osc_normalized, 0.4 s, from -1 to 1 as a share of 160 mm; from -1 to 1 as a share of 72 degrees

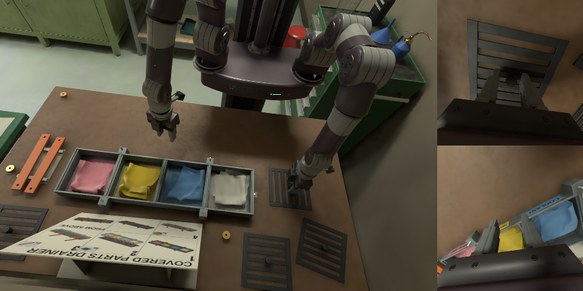R 328 -313 135, 0 0 -100, 34 94 0, 42. L 423 183 26, 0 0 -100, 100 0 0, 39. Base. Camera 774 -138 812, -53 2 -85, -9 99 8

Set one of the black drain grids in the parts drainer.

[0.000, 0.000, 0.000, 0.000, 0.000, 0.000, 0.10, 0.001, 0.004, -0.018, 0.000, 0.000, 0.000, 0.10, 0.000, 0.000, 0.000]
